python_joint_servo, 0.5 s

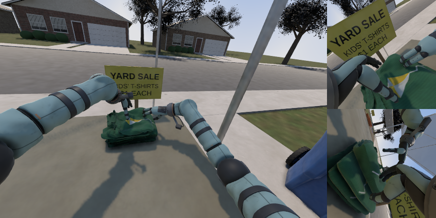R joints 73 36 -11 60 107 -71 -61, 762 -160 88, 58 30 -76, 10 90 43, 46, tips 13 10 104, 18 69 105, 3 69 105. L joints 114 20 -73 35 102 -61 51, 762 -57 132, 1 -30 -95, -98 20 -7, 81, tips 12 10 103, 18 -89 104, 3 -89 106. Torso joints 116. Base. Head -19 13. Camera 253 -31 440, 81 -32 -49, -31 -95 10
right.servo_j([1.274, 0.625, -0.187, 1.046, 1.876, -1.244, -1.057])
right.gripper.move(0.046)
right.move_thumb(0.013, 0.010, 0.104)
right.move_index(0.018, 0.069, 0.105)
right.move_middle(0.003, 0.069, 0.105)
left.servo_j([1.990, 0.357, -1.267, 0.608, 1.777, -1.065, 0.894])
left.gripper.move(0.081)
left.move_thumb(0.012, 0.010, 0.103)
left.move_index(0.018, -0.089, 0.104)
left.move_middle(0.003, -0.089, 0.106)
torso.move(0.116)
base.move(0.000, 0.000, 0.000)
head.move(-0.332, 0.219)

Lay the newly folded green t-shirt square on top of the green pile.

right.servo_j([1.262, 0.611, -0.173, 1.031, 1.893, -1.242, -1.094])
right.gripper.move(0.047)
right.move_thumb(0.012, 0.010, 0.104)
left.servo_j([1.999, 0.288, -1.254, 0.469, 1.805, -1.106, 0.962])
left.move_index(0.018, -0.089, 0.105)
head.move(-0.334, 0.221)
